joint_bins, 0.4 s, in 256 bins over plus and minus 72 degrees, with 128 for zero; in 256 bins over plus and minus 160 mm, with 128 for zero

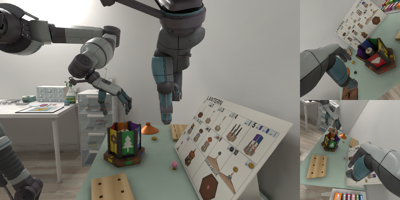R joints 111 64 -102 83 127 -64 -67, 718 -401 285, 1 0 -100, 26 97 0, 3, tips 22 41 153, 24 75 155, 9 54 93. L joints 113 28 -122 131 33 -88 103, 550 34 177, 16 24 -96, -98 15 -12, 85, tips 22 -6 153, 33 -110 155, 9 -114 155. Torso joints 521. Base. Camera 657 -726 371, 7 98 -18, 100 -7 2

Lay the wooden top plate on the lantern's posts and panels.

128 128 128 128 128 128 128 8 128 128 128 128 128 128 128 128 128 128 141 122 130 120 142 123 116 128 119 128 128 139 128 128 139 128 128 128 128 128
